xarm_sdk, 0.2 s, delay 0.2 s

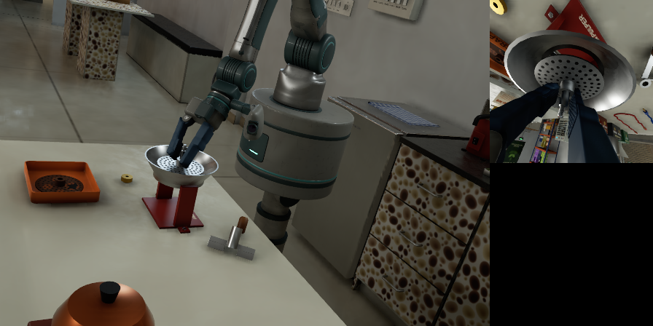R 532 279 146, 54 30 -78, -48 87 0, 22. Camera 1035 1235 580, -54 -77 -35, -84 49 22
arm.set_servo_cartesian([532.2, 278.8, 146.0, -179.9, 38.3, -150.9])
arm.set_gripper_position(210)

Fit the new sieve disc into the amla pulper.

arm.set_servo_cartesian([532.0, 277.7, 122.1, -179.7, 38.4, -150.9])
arm.set_gripper_position(0)
